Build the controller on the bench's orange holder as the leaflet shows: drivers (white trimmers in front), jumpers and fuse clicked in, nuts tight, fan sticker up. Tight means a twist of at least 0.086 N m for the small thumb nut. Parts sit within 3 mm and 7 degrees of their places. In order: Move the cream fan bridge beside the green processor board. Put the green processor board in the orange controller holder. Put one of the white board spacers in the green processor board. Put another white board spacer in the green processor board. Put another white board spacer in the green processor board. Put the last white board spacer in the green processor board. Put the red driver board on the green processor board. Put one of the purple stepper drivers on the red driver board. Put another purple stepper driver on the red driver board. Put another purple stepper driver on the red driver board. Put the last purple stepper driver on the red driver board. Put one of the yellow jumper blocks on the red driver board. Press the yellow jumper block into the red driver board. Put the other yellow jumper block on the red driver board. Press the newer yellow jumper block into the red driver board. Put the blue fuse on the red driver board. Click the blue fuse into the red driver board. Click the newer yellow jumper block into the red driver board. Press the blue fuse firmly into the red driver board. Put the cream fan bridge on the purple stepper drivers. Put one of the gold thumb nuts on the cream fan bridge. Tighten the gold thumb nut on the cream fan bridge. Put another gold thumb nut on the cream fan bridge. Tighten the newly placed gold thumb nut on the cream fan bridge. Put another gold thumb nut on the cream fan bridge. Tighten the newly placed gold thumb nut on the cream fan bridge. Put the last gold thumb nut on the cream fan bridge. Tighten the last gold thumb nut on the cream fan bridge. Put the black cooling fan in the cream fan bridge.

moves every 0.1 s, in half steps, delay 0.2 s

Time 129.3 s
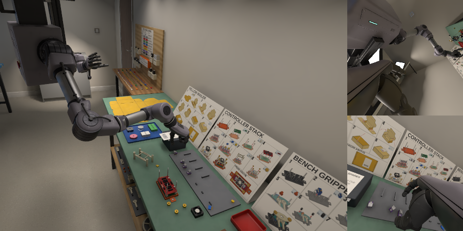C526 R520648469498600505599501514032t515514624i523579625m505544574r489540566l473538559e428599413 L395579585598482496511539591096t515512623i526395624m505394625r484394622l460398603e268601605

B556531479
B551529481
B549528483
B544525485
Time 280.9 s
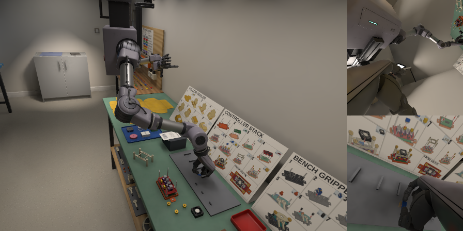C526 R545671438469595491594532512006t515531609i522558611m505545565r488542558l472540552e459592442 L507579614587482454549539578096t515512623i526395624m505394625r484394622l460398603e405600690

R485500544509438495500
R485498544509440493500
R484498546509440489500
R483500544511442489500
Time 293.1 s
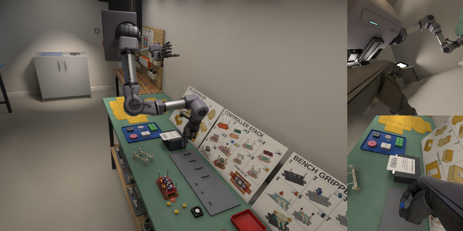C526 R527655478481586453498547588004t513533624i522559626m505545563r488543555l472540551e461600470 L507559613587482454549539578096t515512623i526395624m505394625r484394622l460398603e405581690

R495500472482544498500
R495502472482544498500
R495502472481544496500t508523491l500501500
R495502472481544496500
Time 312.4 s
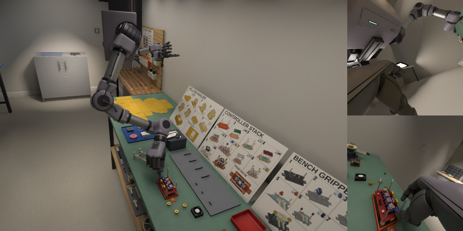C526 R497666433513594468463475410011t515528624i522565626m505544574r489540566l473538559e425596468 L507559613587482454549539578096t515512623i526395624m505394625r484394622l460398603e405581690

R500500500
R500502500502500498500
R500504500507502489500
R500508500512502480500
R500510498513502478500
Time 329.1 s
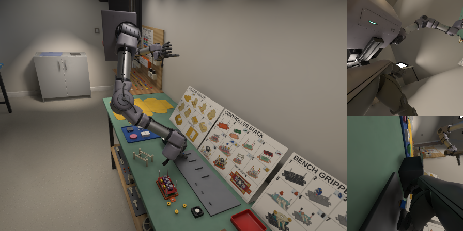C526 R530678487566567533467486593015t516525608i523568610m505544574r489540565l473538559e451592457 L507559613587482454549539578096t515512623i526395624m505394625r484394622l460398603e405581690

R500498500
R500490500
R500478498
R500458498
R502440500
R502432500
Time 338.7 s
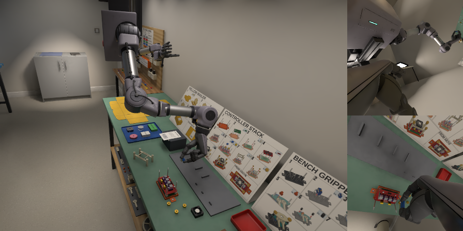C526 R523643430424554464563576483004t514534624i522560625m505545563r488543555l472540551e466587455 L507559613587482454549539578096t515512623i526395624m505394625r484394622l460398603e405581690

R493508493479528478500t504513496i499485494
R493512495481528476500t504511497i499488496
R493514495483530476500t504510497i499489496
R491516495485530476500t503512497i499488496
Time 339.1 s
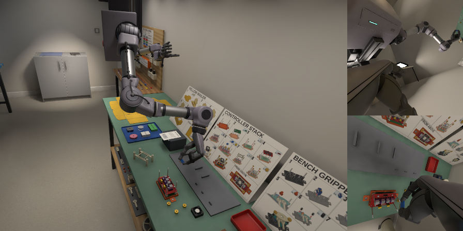C526 R522644429427562472568561458005t515533624i522560625m505545563r488543555l472540551e461586453 L507559613587482454549539578096t515512623i526395624m505394625r484394622l460398603e405581690

R492518497485528476500t503511497i499489496
R490520497485528474500
R487524496487530473500
R487524496489530473500t502513496
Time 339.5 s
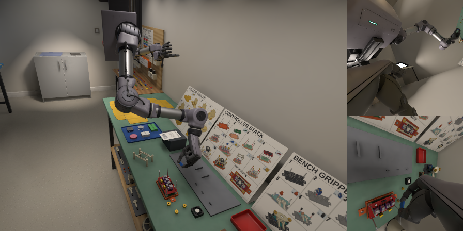C526 R521648428434572479566542437005t516532625i522560625m505545563r488543555l472540551e457586452 L507559613587482454549539578096t515512623i526395624m505394625r484394622l460398603e405581690

R487524496488530471500t502511496i499490496
R486526498488528471500
R485526496489526473500t502511497
R485522496491524475500
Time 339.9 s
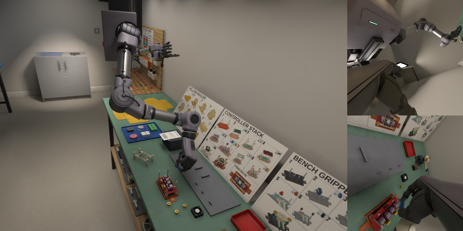C526 R518654427446583485556522420005t515532624i522561625m505545563r488543555l472540551e451586452 L507559613587482454549539578096t515512623i526395624m505394625r484394622l460398603e405581690

R485522496493524477500
R486520498493522479500
R488518497494520481500
R488518497496518480500
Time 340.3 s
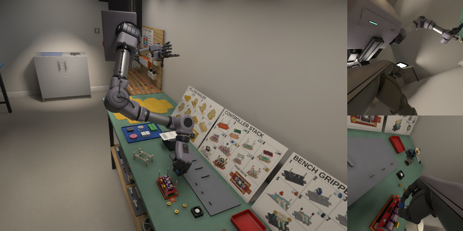C526 R516659427460591489543508410005t515532624i522561625m505545563r488543555l472540551e446587453 L507559613587482454549539578096t515512623i526395624m505394625r484394622l460398603e405581690

R485516496496516482500
R486514498496514484500
R488514497496514484500
R490510497496512486500
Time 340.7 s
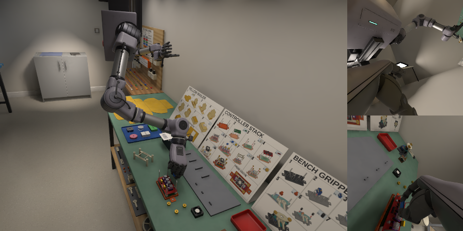C526 R513663426471595490531499405005t515532624i522561625m505545563r488543555l472540551e442588454 L507559613587482454549539578096t515512623i526395624m505394625r484394622l460398603e405581690

R492508499497510488500
R494508499499508490500
R492508499499508492500
R494506499499506494500
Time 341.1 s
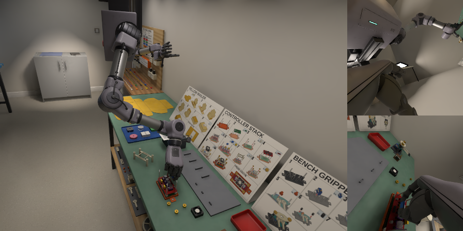C526 R512665426480597490523494403005t515532624i522561625m505545563r488543555l472540551e439589455 L507559613587482454549539578096t515512623i526395624m505394625r484394622l460398603e405581690

R496504500499504494500
R498502500500504496500
R498502498
R500506498
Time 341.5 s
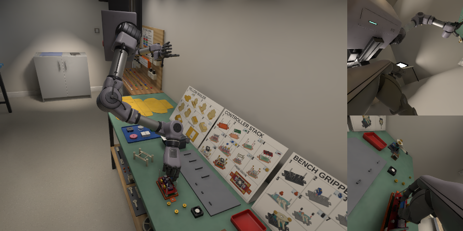C526 R511667426484598490518493402005t515532624i522561625m505545563r488543555l472540551e437589455 L507559613587482454549539578096t515512623i526395624m505394625r484394622l460398603e405581690

R500510500
R500508502
hold
hold
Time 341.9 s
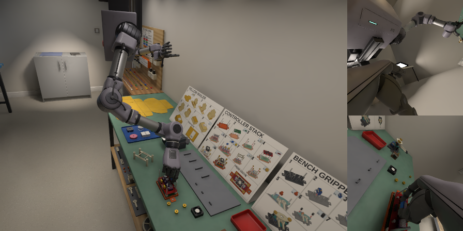C526 R510668426484598490518493402005t515532624i522561625m505545563r488543555l472540551e437590456 L507559613587482454549539578096t515512623i526395624m505394625r484394622l460398603e405581690

R502504502489498495500
R503506506479498493500
R499508508483498496500t502512496i499489496
R498506502t502515495i499486495
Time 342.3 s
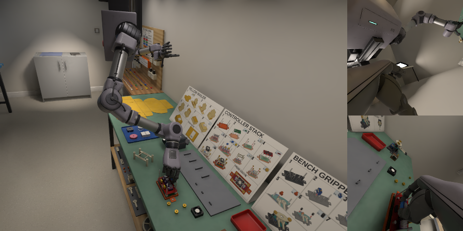C526 R511669425487598485518487402005t515532624i522561625m505545563r488543555l472540551e437591458 L507559613587482454549539578096t515512623i526395624m505394625r484394622l460398603e405581690

R500504498t502511497i499490497
R500502502
R499502506
R497500504502500500500i499489496
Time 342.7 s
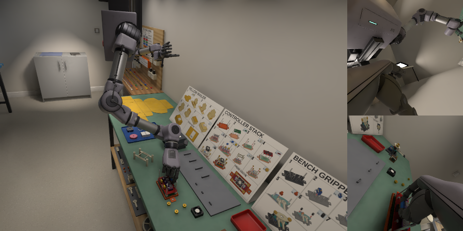C526 R511670426488597480519482403005t514533624i522561625m505545563r488543555l472540551e436595462 L507559613587482454549539578096t515512623i526395624m505394625r484394622l460398603e405581690

R498502500506500501500
R500502498511500505500
R501500496513500506500t503511497i499487496
R503502496515500508500t503510497i499488496
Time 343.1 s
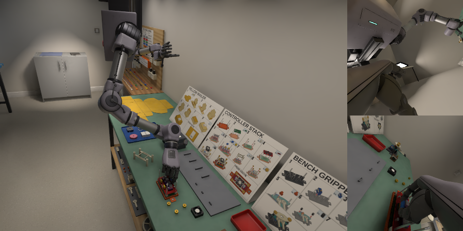C526 R510670426487598482519485403005t515533624i522561625m505545563r488543555l472540551e436594461 L507559613587482454549539578096t515512623i526395624m505394625r484394622l460398603e405581690

R503502496515500506500
R503502496511500505500
R500504498502500502500
R498504502496500499500
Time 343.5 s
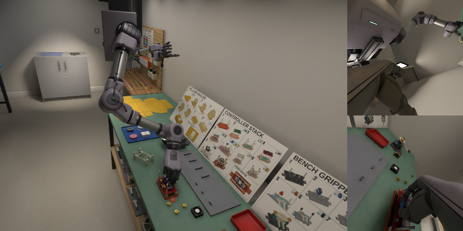C526 R511670426482598493519496402005t515533624i522561625m505545563r488543555l472540551e438591457 L507559613587482454549539578096t515512623i526395624m505394625r484394622l460398603e405581690

R498504502t503513496i499487495
R498504500498500498500t503516495i499485494
Rt503518494i499483493
Rt503520493i498481492
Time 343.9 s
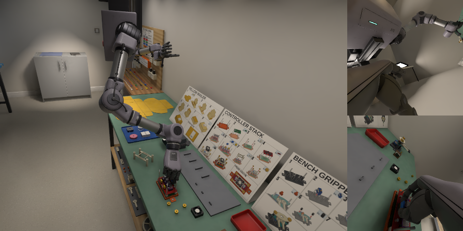C526 R511670426483598491519495402005t515533624i522560625m505545563r488543555l472540551e438592458 L507559613587482454549539578096t515512623i526395624m505394625r484394622l460398603e405581690

Rt504524491i498477490
Rt505525490i498477489
R498504502
R498506502t507524491
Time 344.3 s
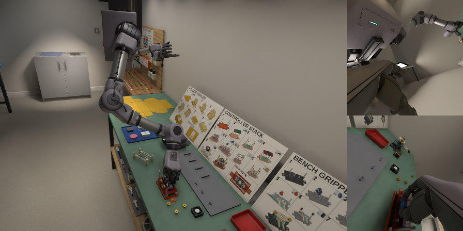C526 R511671426483598491519494402004t513533624i522560625m505545563r488543555l472540551e438592458 L507559613587482454549539578096t515512623i526395624m505394625r484394622l460398603e405581690

R498506502
R498508502
R498510502
hold
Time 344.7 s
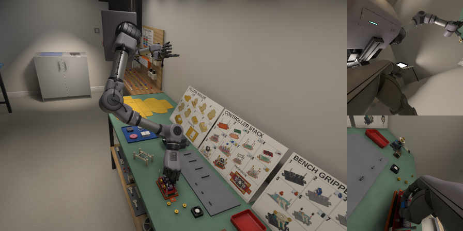C526 R511671426483598491519494402004t513534624i522560625m505545563r488543555l472540551e438592458 L507559613587482454549539578096t515512623i526395624m505394625r484394622l460398603e405581690

hold
hold
hold
hold
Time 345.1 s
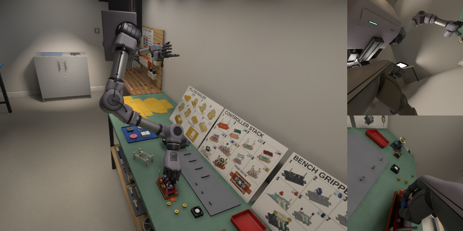C526 R511671426483598491519494402004t513533624i522560625m505545563r488543555l472540551e438592459 L507559613587482454549539578096t515512623i526395624m505394625r484394622l460398603e405581690

R494508501
hold
hold
hold
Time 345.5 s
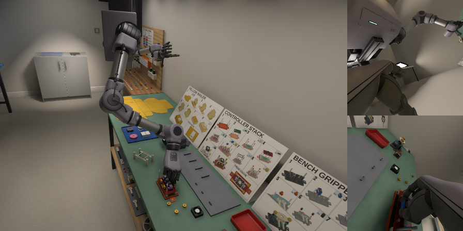C526 R511671426483598491519494402004t513533624i522560625m505545563r488543555l472540551e438592459 L507559613587482454549539578096t515512623i526395624m505394625r484394622l460398603e405581690

hold
Rt508525490
hold
hold
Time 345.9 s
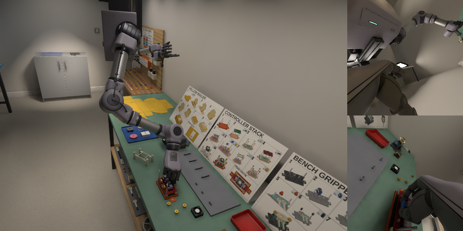C526 R511671426483598491519494402004t513533624i522560625m505545563r488543555l472540551e438592458 L507559613587482454549539578096t515512623i526395624m505394625r484394622l460398603e405581690

R494508501
hold
hold
R494510503
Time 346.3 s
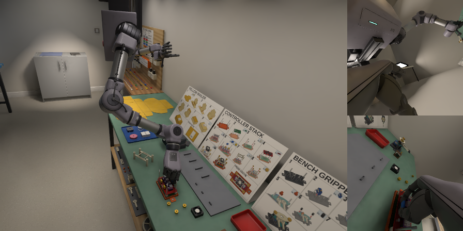C526 R511671426483598491519494402004t515533624i522560625m505545563r488543555l472540551e438592458 L507559613587482454549539578096t515512623i526395624m505394625r484394622l460398603e405581690

R494512503
R494512503
R494512503
hold
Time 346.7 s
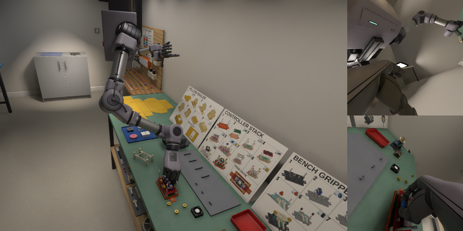C526 R511672426483598491519494402004t515534624i522560625m505545563r488543555l472540551e438592459 L507559613587482454549539578096t515512623i526395624m505394625r484394622l460398603e405581690

hold
R496506500t507523491i498477490
R496502500t506522492i498478491
R496498500
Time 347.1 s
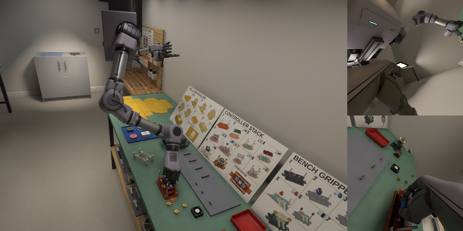C526 R511672426483598491519494402004t515534624i522560625m505545563r488543555l472540551e438593459 L507559613587482454549539578096t515512623i526395624m505394625r484394622l460398603e405581690

R498494500t506521492i498479491
R498494500t506520493i498479491
Rt505513496i499485495
Rt504508498i499491497
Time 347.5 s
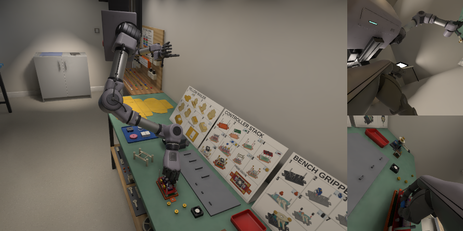C526 R511671426483598491519494402004t516533624i522561625m505545563r488543555l472540551e438592458 L507559613587482454549539578096t515512623i526395624m505394625r484394622l460398603e405581690

hold
Rt502509498
hold
hold
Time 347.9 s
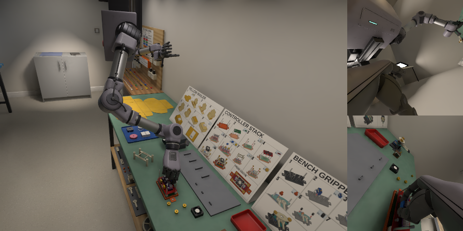C526 R510670426483598491519494402006t517532624i522561625m505545563r488543555l472540551e438591457 L507559613587482454549539578096t515512623i526395624m505394625r484394622l460398603e405581690

R500498500
R500496500
hold
hold
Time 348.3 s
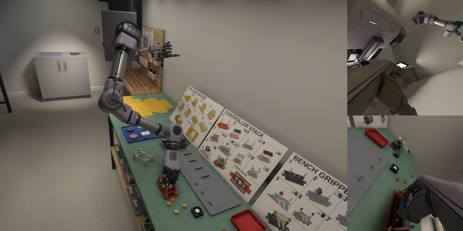C526 R510670426483598491519494402006t517532625i522561625m505545563r488543555l472540551e438591457 L507559613587482454549539578096t515512623i526395624m505394625r484394622l460398603e405581690

hold
hold
R500506500
R500512500t501507498i499493498
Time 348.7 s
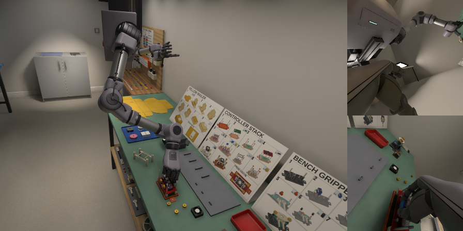C526 R510670426483598491519494402006t517532625i522561625m505545563r488543555l472540551e438591457 L507559613587482454549539578096t515512623i526395624m505394625r484394622l460398603e405581690

R500510502t500502499i500498499
Rt500499500i500501500
hold
Rt501499500i500501500
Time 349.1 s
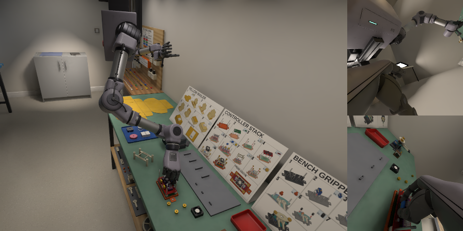C526 R511671426483598491519494402007t516531624i522561625m505545563r488543555l472540551e438592458 L507559613587482454549539578096t515512623i526395624m505394625r484394622l460398603e405581690

Rt501499500i500501500
Rt500497500i500503500
Rt500497500i500503500
Rt500497500m500500501r500499501l500500501
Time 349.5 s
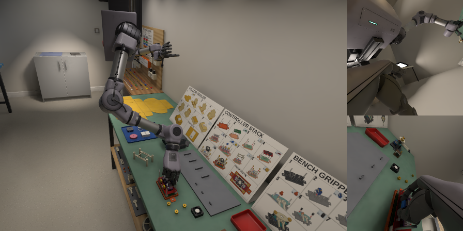C526 R510672426483598491519494402009t517530625i522563626m505545563r488543555l472540551e438592458 L507559613587482454549539578096t515512623i526395624m505394625r484394622l460398603e405581690

Rt499498500m500499505r500499505l500499504
Rt499499500m500498507r500498508l500499504
Rt499500500m500499507r500498506l500499504
Ri500499500r500499504l500498503
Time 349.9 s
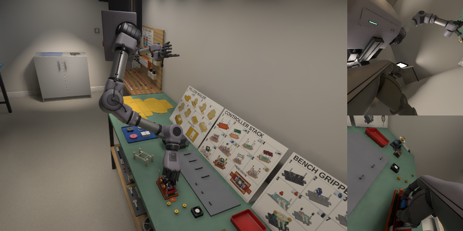C526 R510672426483598491519494402013t516527625i522566626m505544566r488542558l472540553e438592458 L507559613587482454549539578096t515512623i526395624m505394625r484394622l460398603e405581690

hold
hold
R500490498t499501500m500500503r500500503l500500503
R500478498t500505500i500496500
R500460498500496500500t500506500i500495500l500500502
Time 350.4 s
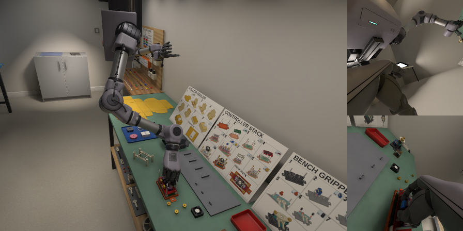C526 R511672426483598491519494402012t516527625i522565626m505543571r489540564l473538557e438592458 L507559613587482454549539578096t515512623i526395624m505394625r484394622l460398603e405581690

R500450500498488500500t500505500i500495500
R500458500498476500500t500505500i500495500
R500472500498462500500t500502499i500498499
R498486502496450500500t500508497i499492497m500500499r500500498l500500499
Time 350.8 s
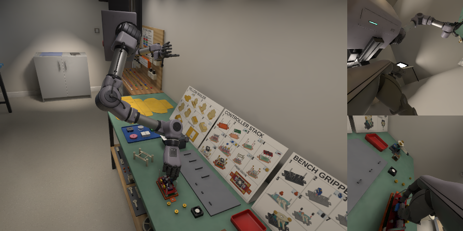C526 R510664426484598489523493403005t515533625i522561626m505543574r489540566l473538560e436586452 L507559613587482454549539578096t515512623i526395624m505394625r484394622l460398603e405581690

R500494502494440499500t500502500i500498500m500501500r500499500l500500499
R500500500494436497500t500505499i499495499m500500499r500500499
R498500500496432497500t501510497i499491497m500500497r500500497l500500498
R498500498496434497500t500498501i500502501m500500501r500500501l500500501
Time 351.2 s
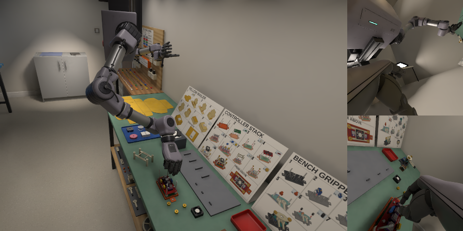C526 R511660426489598481555490417000t515539623i521554624m505543574r489540565l473538559e431574444 L507559613587482454549539578096t515512623i526395624m505394625r484394622l460398603e405581690

R500502498495434495500t500501500i500500501m500500501r500500501l500500501
R498504500497440494500t500499500i500501500m500500499r500500499l500500499
R496506500500448496500t500497501i500502501m500500501r500500501l500500501
R498516498500462498500r500500501l500500501
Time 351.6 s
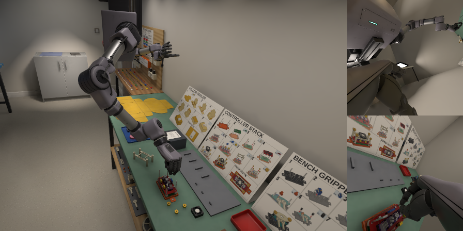C526 R511660425503597474588485454000t515539624i521554625m505544574r489540566l473538559e430560437 L507559613587482454549539578096t515512623i526395624m505394625r484394622l460398603e405581690

R498526498500474500500
R498528500502488500500
R500520498
R502510498
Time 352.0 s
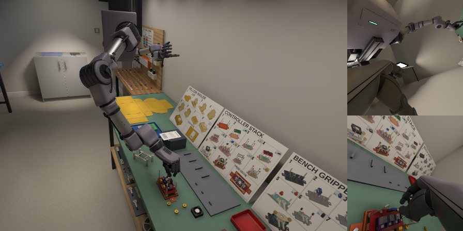C526 R511663425512596475597483482000t515537624i521556626m505544574r489540566l473538560e433557435 L507559613587482454549539578096t515512623i526395624m505394625r484394622l460398603e405581690

hold
hold
Rt500502500i500497500
Rt500505500i500494500
Rt500505500
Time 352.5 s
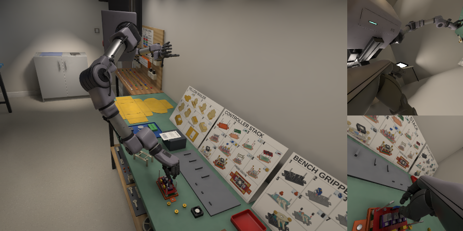C526 R511666425512596476597483483000t515537624i521556626m505544574r489540566l473538560e432560437 L507559613587482454549539578096t515512623i526395624m505394625r484394622l460398603e405581690

R500502500
R500506500t500505498i499493497m500500499r500500499l500500499
R500508500t501510497i499488496m500500497r500500497l500500497
R500506502t501509497i499490496
